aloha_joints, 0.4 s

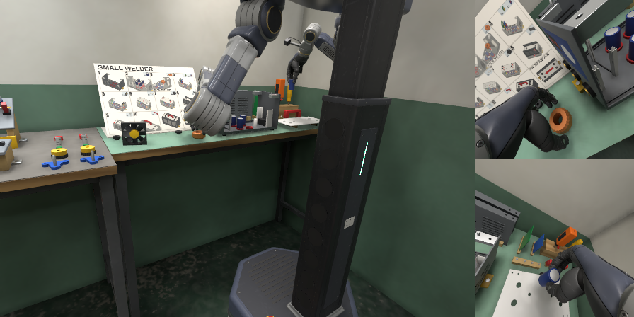R joints 67 65 -66 125 45 -105 54, 429 -290 1048, 0 -1 -100, 94 -34 0, 21, tips 14 29 124, 24 65 126, 5 63 125, -10 42 57, -22 42 51. L joints 103 39 -117 122 18 -67 28, 390 240 854, 0 0 -100, -100 1 0, 66, tips 15 -6 124, 23 -88 126, 6 -87 125, -10 -40 66, -21 -39 59. Torso joints 601. Base. Camera -550 689 1104, 78 -53 -34, -55 -83 5
[1.803, 0.676, -2.035, 2.126, 0.313, -1.165, 0.487, 0.69, 0.015, -0.006, 0.124, 0.023, -0.088, 0.126, 0.006, -0.087, 0.125, -0.010, -0.040, 0.066, -0.021, -0.039, 0.059, 1.177, 1.139, -1.147, 2.177, 0.785, -1.830, 0.939, 0.21, 0.014, 0.029, 0.124, 0.024, 0.065, 0.126, 0.005, 0.063, 0.125, -0.010, 0.042, 0.057, -0.022, 0.042, 0.051, 0.601, 0.000, 0.000, 0.000]

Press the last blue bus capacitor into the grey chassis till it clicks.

[1.804, 0.677, -2.036, 2.126, 0.313, -1.164, 0.487, 0.69, 0.015, -0.006, 0.124, 0.023, -0.088, 0.126, 0.006, -0.088, 0.125, -0.010, -0.040, 0.066, -0.021, -0.040, 0.060, 0.897, 1.441, -1.292, 2.210, 0.964, -1.820, 1.404, 0.06, 0.019, 0.062, 0.111, 0.021, 0.044, 0.118, 0.005, 0.049, 0.118, -0.010, 0.043, 0.056, -0.021, 0.041, 0.052, 0.601, 0.000, 0.000, 0.000]
